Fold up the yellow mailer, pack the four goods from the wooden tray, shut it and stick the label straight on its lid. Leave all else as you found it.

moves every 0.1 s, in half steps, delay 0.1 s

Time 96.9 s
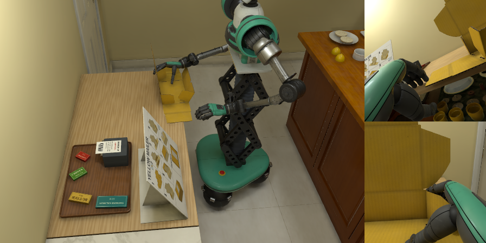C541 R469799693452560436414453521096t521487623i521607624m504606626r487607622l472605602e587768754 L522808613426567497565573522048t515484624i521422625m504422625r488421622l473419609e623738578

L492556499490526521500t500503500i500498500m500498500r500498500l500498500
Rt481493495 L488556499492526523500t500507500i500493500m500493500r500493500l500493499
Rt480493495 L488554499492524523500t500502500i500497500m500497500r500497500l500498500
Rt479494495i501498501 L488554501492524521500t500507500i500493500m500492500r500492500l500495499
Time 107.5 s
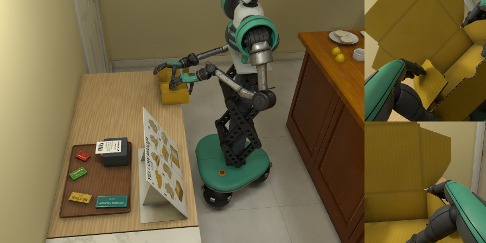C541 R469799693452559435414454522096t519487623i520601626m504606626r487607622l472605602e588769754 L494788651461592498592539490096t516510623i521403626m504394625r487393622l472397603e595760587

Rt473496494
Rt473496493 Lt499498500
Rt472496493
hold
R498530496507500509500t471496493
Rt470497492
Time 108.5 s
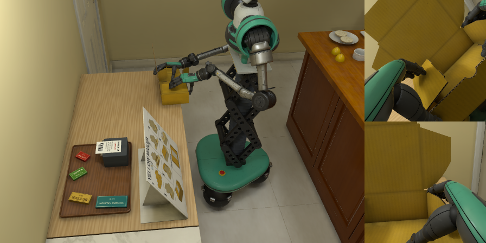C541 R469799693452559435414454523096t518488623i520600626m504606626r487607622l472605602e587769754 L494788651461592498592539490096t515510623i521403626m504394625r487393622l472397603e595760587

hold
R498530496t472496492i503495501 Lt499497501i500502500
Rt473495493 Li500501500
Ri503495502
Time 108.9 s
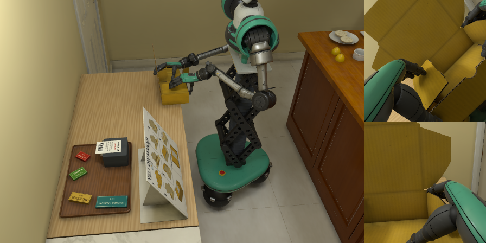C541 R469799693452559435414454523096t518488623i520599626m504606626r487607622l472605602e588769754 L494788651461592498592539490096t515510623i521403626m504394625r487393622l472397603e595760587

Rt474495493i503494502 Lt499497500
Rt474495493 Li500501500
Ri503493501
hold
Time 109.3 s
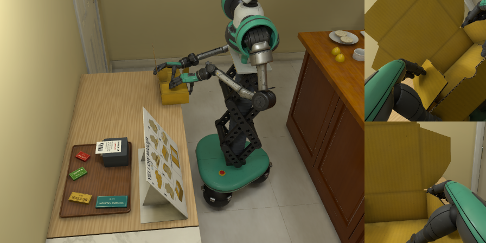C541 R469799693451559435414454523096t519487623i521599626m504606626r487607622l472605602e588769753 L494788651461592498592539490096t515510623i521403626m504394625r487393622l472397603e595760587

Rt475496494i503495501
hold
Lt499498501i499502501
Ri502494502
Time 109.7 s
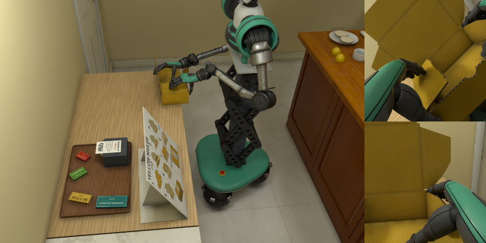C541 R469799693452559435414454523096t519487623i521599626m504606626r487607622l472605602e588769754 L494788651461592498592539490096t515510622i521402626m504394625r487393622l472397603e595760587

Rt475495494 Li500502500
Li500501500
Ri502493501 Li500500499
Rt475496494i502494501
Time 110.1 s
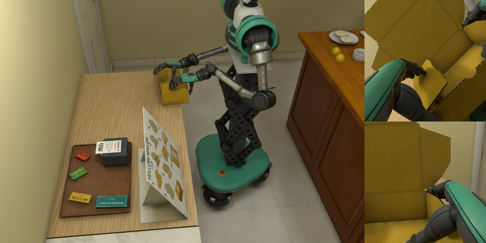C541 R469799693451559436414454523096t519487623i521600626m504606626r487607622l472605602e588769753 L494788651461592498592539490096t515511623i520403626m504394625r487393622l472397603e595760587

Ri502495501 Li501500500
Rt474496494i502497501
Rt473496494 Li501502501
hold
Li500504501
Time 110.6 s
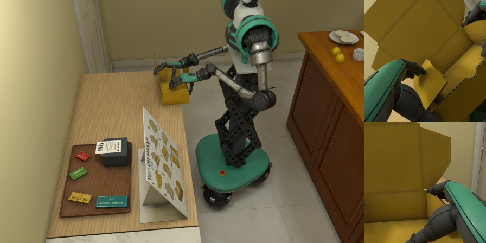C541 R469799693451559435414454523096t519487623i521599626m504606626r487607622l472605602e588769753 L494788651461592497592539490096t515510623i521402626m504394625r487393622l472397603e595760587

Li500503501
Rt473496493
Rt472497493
Ri501495501 Li500502500
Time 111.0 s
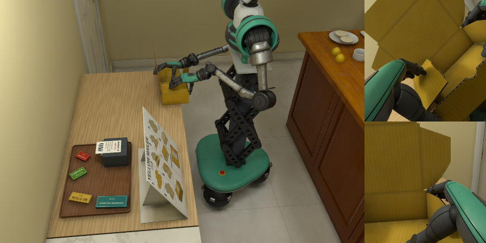C541 R469799693451559435414454522096t519487623i521600626m504606626r487607622l472605602e588769754 L494788651461592497592539490096t515510623i521403626m504394625r487393622l472397603e595760587

Rt471497493
Li500501500
hold
Rt472497493
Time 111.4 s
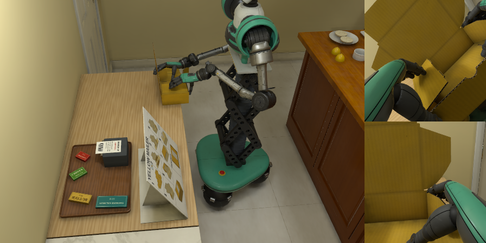C541 R469799693451558435414454523096t518487623i520599626m504606626r487607622l472605602e588769754 L494788651461592498592539490096t515510623i521403626m504394625r487393622l472397603e595760587

Rt473496493i503496501
hold
Rt474496493i503495501
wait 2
Rt475496494i503494502
Rt476496494
Rt477495494
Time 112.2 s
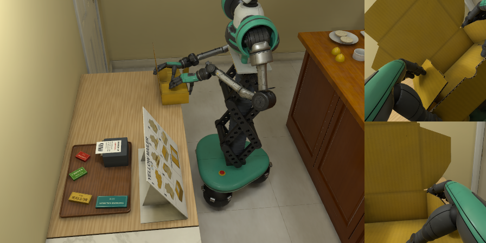C541 R469799693451559435414454523096t519487623i521599626m504606626r487607622l472605602e588769753 L494788651461592498592539490096t515510623i521402626m504394625r487393622l472397603e595760587

Rt477495494i502493501 Li500502500
Rt478495495
Rt479495495i502495501 Li500503501
Ri502495501 Lt500498500i500504501
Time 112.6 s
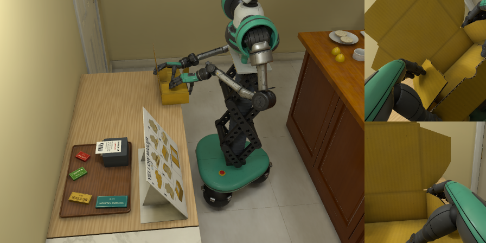C541 R469799693451559436414454523096t520487623i521597626m504606626r487607622l472605602e588769753 L494788651461592497592539490096t515510623i521402626m504394625r487393622l472397603e595760587

Rt478496495
Li500503500
hold
Ri501494502 Li500503501
Li500504501
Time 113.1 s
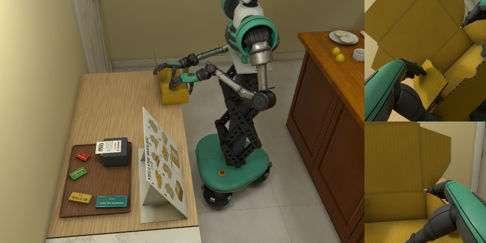C541 R469799693451559436414453522096t520487623i521597626m504606626r487607622l472605602e588769753 L494788651461592497592539490096t516510623i521404626m504394625r487393622l472397603e595760587

Ri501494501
Li501502500
Rt478495495i502495501
Lt499497501i500502501
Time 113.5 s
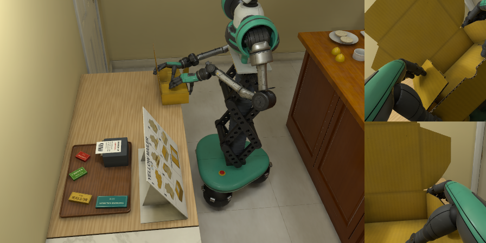C541 R469799693451559436415453522096t520487623i521597626m504606626r487607622l472605602e588769753 L494788651461592497592539490096t516510623i521405626m504394625r487393622l472397603e595760587

Ri502496501 Li500504501
Rt478494494 Li500503501
Li500501500
Rt477495494 Li500499500
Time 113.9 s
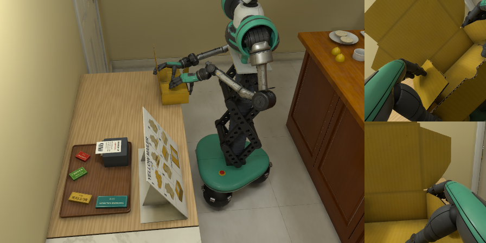C541 R469799693451559435414453522096t520487623i521598626m504606626r487607622l472605602e588769753 L494788651461592497592539490096t515511623i521405627m504394625r487393622l472397603e595760587

hold
Rt478494494 Lt499497500
Rt479493494 Li500499499
Rt480492494 Li501498499
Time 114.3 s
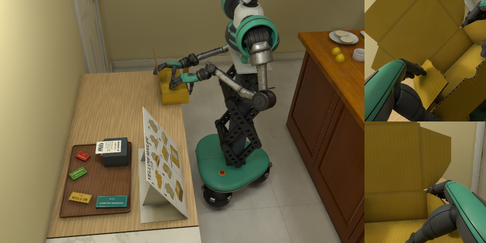C541 R469799693451559436415453522096t520487623i521598626m504606626r487607622l472605602e588769753 L494788651461592497592539490096t515510623i521404627m504394625r487393622l472397603e595760587

Rt481492494i501495501
Lt499497501i501500500
Rt482492494i501495501 Li500502501
Rt482492495
Rt483492495i501495502
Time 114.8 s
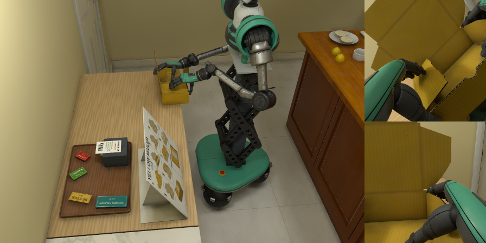C541 R469799693451559436415453522096t521487623i521597626m504606626r487607622l472605602e588769753 L494788651461592497592539490096t515511623i521402626m504394625r487393622l472397603e595760587

Rt481492495 Li500500499
Ri501494501
Rt480493495i501494501
Ri501496501 Li500502501
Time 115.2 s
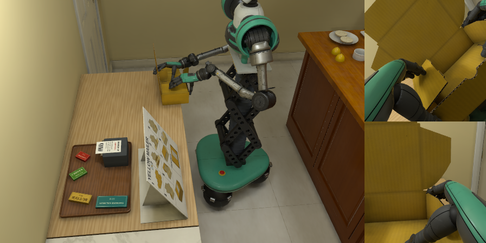C541 R469799693451559436415452522096t521486622i521599626m504606626r487607622l472605602e588769753 L494788651461592497592539490096t515511623i521402626m504394625r487393622l472397603e595760587

Ri501498500 Li500504502
Rt480494495 Lt499497500i500505502
Ri501497500 L494504499496500498500i500503500
Rt478494495 L490508501487498491500i501501500
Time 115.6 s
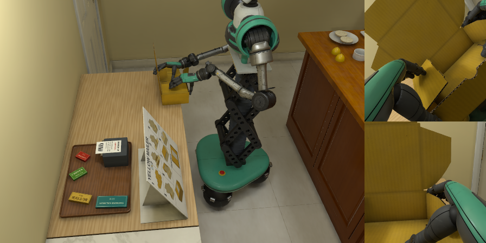C541 R469799693451559436415453522096t521486623i521598626m504606626r487607622l472605602e588769754 L494788651461592498592539490096t515511623i520403627m504394625r487393622l472397603e595760587

Rt477494495 L488512503476496482500t499496501e455520526
Rt477494494i502498501 L490514503470496477500
Ri502497501 L490512503468496477500t499496501
Ri502496501 L492514503468496479500
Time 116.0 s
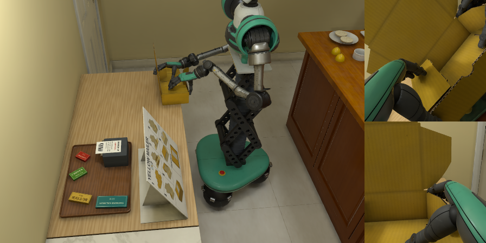C541 R469799693451559435414453522096t520487623i520598626m504606626r487607622l472605602e587768754 L494790651471594483595527487096t516511623i521404627m504394625r487393622l472397603e588763592

Rt476494494i502495501 L494512501470498481500t499497501
L496508496476506482500i499500500
L501506492482514482500
L503504486488524483500t499498500i500499500
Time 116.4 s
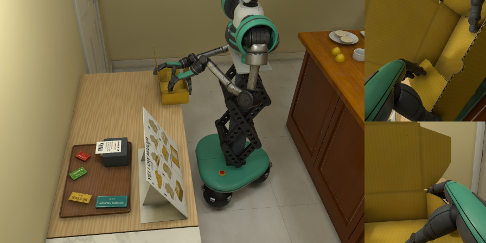C541 R469799693451559435414453522096t520487623i521598626m504606626r487607622l472605602e588769753 L494792651483592463598511483096t516509623i521403626m504394625r487393622l472397603e580766600

Rt476494493i502495501 L504500480491530485500t499499500i501501500
L502500478493534489500
L500504480495534491500t499499500
Rt478493494i501495502 L498508480494536497500t500502500i500505501
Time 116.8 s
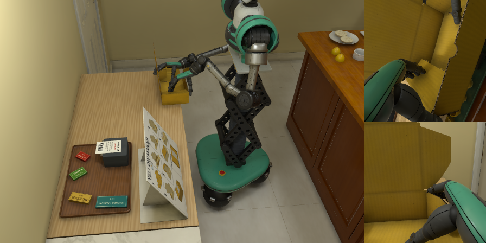C541 R469799693451559435414453522096t520487623i521597626m504606626r487607622l472605602e588769753 L495791648483590459593501463096t515508623i521399625m504394625r487393622l472397603e578763593

Rt480493495i501494502 L496510478496536502500t500501501i500508502m500503500r500503500l500501500
Rt481493495 L494510477495536506500t500503500m500501500r500501500l500499499
Rt480494495i501493501 L492510479495536508500t500499501i501511503m500503500r500503500l500501500
Rt478495495i501495501 L488512483497536508500i500511502m500502500
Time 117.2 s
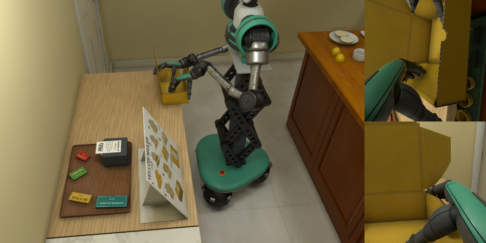C541 R469799693451559435415453522096t521486623i521598627m504606626r487607622l472605602e588769753 L494792645471588462580500440096t515510624i521400626m504395625r487395622l473399604e580756582

Ri501496501 L485512485497536508500t500494501i500507501m500504500r500502500l499502501
Ri501497501 L481512486499534510500i500497499m500505500r500504500
Ri501497501 L479512488499534512500t500495501i500497499m500501500r500507500l499501501
Ri501497501 L479512490501536512500t500495501i500499500m500500501
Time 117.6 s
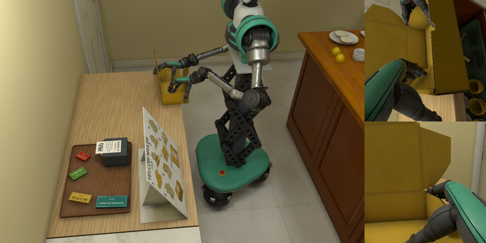C541 R469799693451558435415453522096t521486623i521598626m504606626r487607622l472605602e587769753 L491794643456584469562504421089t515505625i521404626m504399625r487398622l473404606e580748573

Rt477495494i501497500 L478510494503536512500t500493501i500505500m500502500r500505500l500501500
Ri501497500 L478510496505534513500t500495501m500503500
Ri501497500 L480510498507534515500
Rt478495495i501499500 L480510498507534513500t500498500i500503500m500502500r500502500l500501501
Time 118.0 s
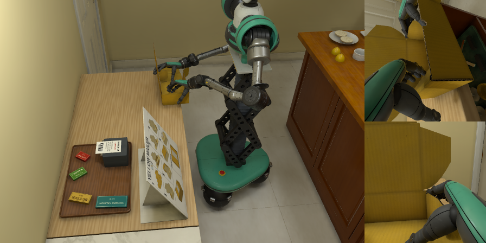C541 R469799693451558435415453522096t521486623i521600626m504606626r487607622l472605602e588769753 L487795642441579483539510408081t515499626i521404626m504401625r488405622l473405607e579740567

Rt480494495i502500500 L482512496503530510500
Rt478494494i502501499 L485512493493520505500t500498500r500502500
Rt480494495i502502499 L489512491482512500500t500498500i500503501m500502500r500502500l500502501
Rt480493495i502502499 L491510493476506498500
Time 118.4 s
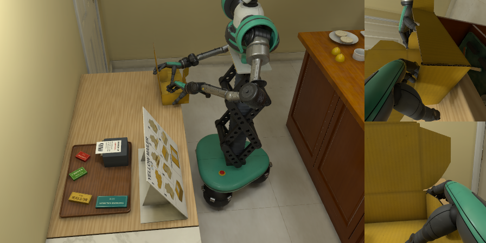C541 R469799693451558435415453522096t521486623i521601626m504606626r487607622l472605602e588769753 L483797643433574497518512402078t515497626i520405625m504403625r488407622l473406607e573734563

Rt481493495i502503499 L488510497476502496500
Rt480494495i502504499 L486508499484500497500i501503500
Rt479494495i502505499 L486504501496500500500
L492502499508500501500r500501500
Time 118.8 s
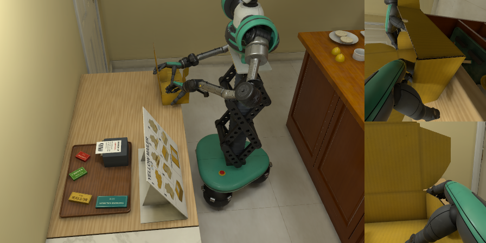C541 R469799693451559436415453522096t521486623i521602625m504606626r487607622l472605602e588769753 L482798642434574488515497401075t515495626i520406626m504405625r488408622l473407608e569734564

Ri501503499 L496498498516500501500t500499499i500503500m500501500l500501500
Rt478494494 L497496494522500502500
L497494492524500504500m500501500r500501500
L497496492516500501500t500498500i500505500m500503500r500503500l499502501
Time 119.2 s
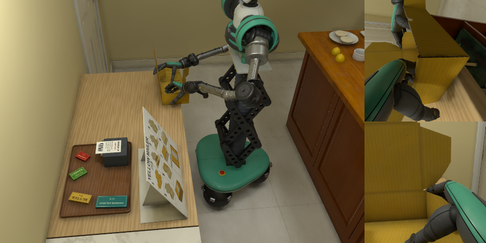C541 R469799693451559435414453522096t521487623i522606624m504606626r487607622l472605602e588768754 L481797642433574495515507401073t515494625i521407625m504405625r488409622l473408608e570733563

Rt479492494i501501500 L496496496504500500500t500497500i500505500m500504500r500504500l500503501
Rt481492494i501500500 L496498500492500497500t500497500i500505500l500503501
L496502500484500495500t500497500i500505500m500503500r500503500l500503500
Rt482491495 L494504499482500494500t500497500i500506501m500503500r500503500l500502500
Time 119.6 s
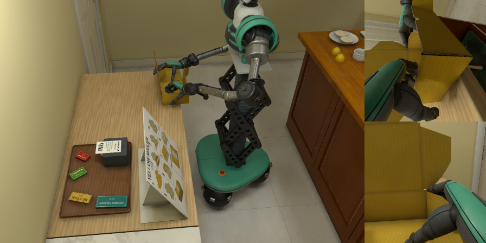C541 R469799693451559435414453522096t521488623i521606624m504606626r487607622l472605602e588768754 L481796642432574498515512402068t515492625i520409625m504409625r488413622l473411609e571732563

L494504499482500494500t500497500r500503500l500502500
Rt483491495 Lt500497499i501506500m500503500r500503500l500502500
Rt480492494i500501499 Ll500502500
Lt500497500i501505500m500503500r500503500l500503500
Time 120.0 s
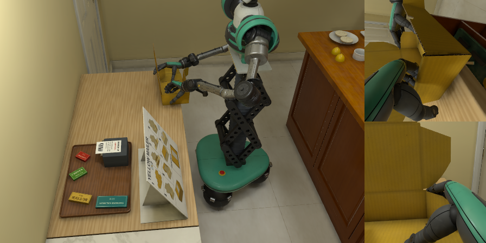C541 R469799693452559436414453521096t522488623i522606624m504606626r487607622l472605602e587768754 L481797642435575490515501401061t515488625i520413626m504412625r488416622l473414609e568732564

Rt479492494i500501499 Lt500496500i500507500m500504500r500504500l500504500
Rt479491494 Lt500496500m500504500r500504500l500504500
Rt480490494i501500501 Lt500496500i500507500m500503500r500504500l500503500
Ri501499501 Lt500496500i500508500m500503500r500503500l500503500
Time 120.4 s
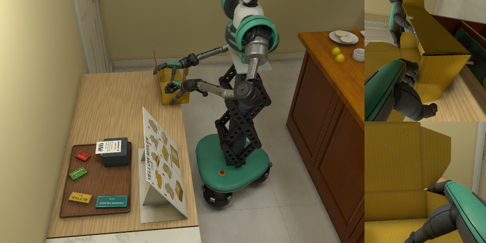C541 R469799693452559435414453521096t521488623i520604624m504606626r487607622l472605602e587768754 L481797642435575490515501401054t515484624i521415626m504416625r488420622l473419609e568732564

Rt480491494i501497501 Li500508500m500503500r500503500l499503500
Ri501495501 Lt500497499i500508499m500503499r500503500l499503500
Rt479492494i501496501 Lt500497499i500508499m500504499r500503500l500503500
Rt478492494i501496501 Lt500499500m500502500l500501500
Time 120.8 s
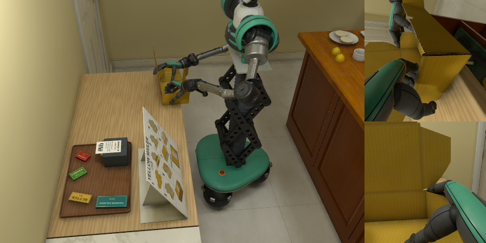C541 R469799693451559435414453521096t522487623i521603625m504606626r487607622l472605602e587768754 L481797642435575490515500401046t515480624i521418626m504420625r488424622l472422609e568733564

Rt477492494i501495502 L496504498t500505500i500501500m500498500r500496500l500496501
L496506498t500512501i500495501m500492501r500489500l500489501
Ri500494502 L498508498t500514500i500493500m500491500r500487500l500488500
Rt478492494 L498508498t500498500i500501500m500501500r500503500l500504499
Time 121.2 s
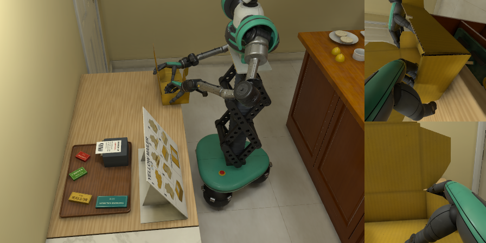C541 R469799693451559435415453521096t521487623i521602625m504606626r487607622l472605602e587768754 L480797642435575490515500401050t515483624i521418625m504419625r488421622l472418610e568733564

Rt476493494 L496508498t501482498i500511499m500507499l500510499
Rt476494494i500494501 Lt502470495i500518499m500511499
Rt477494494 Lt503464489i500522497m500511498
Rt476494494 L496500498t502476492m500507499
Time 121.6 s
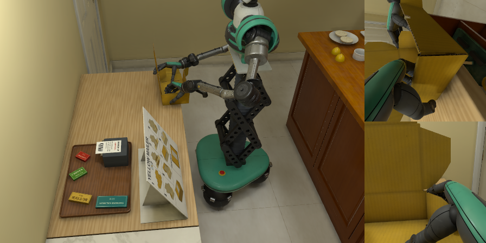C541 R469799693451558435415452522096t521486623i521601626m504606626r487607622l472605602e587768753 L481798642435575490515501401037t516473623i521421625m504422624r488423622l472423609e568733564

Rt474495494 L498498498t502482493i500513497m500504499
Ri501495501 L498496502t502481492i500514497m500503500
Lt502481491i500515496
Ri501494502 L498494502t503473487i499523494m500510499r500505500l500504500
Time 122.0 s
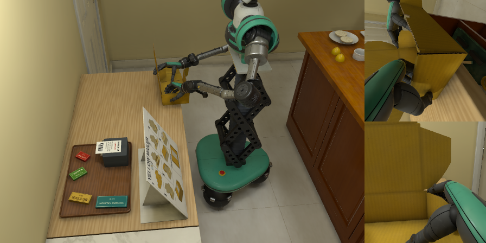C541 R469799693451559435415453522096t520486623i520599626m504606626r487607622l472605602e587768754 L481798641435575490516500401018t517462621i521428625m504430623r488424622l472423609e568733564

Rt474496494i501494502 L498494502i499524493m500510498r500509500l500508500
L496492504t502472486r500509500l500508500
Rt474497494 L496492502t503470484i499524492m500509497r500507500l500507500
Rt473497494i501494501 Li499522493r500504500
